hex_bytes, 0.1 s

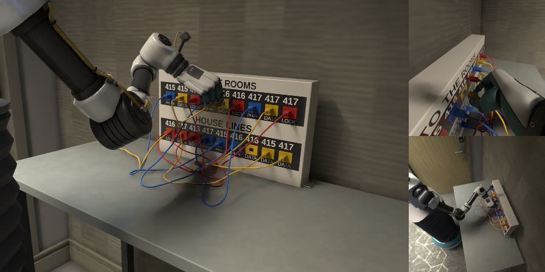R 38 157 967, 36 81 46, 82 -4 -57, 3, tips 18 33 125, 16 58 126, 6 45 62, -10 43 56, -22 42 51. Base. Camera 1219, 1 26 97, 100 -3 0

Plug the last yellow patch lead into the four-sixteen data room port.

80F80280C800800800FFF800800800800800800800800800800800800800800800800800800
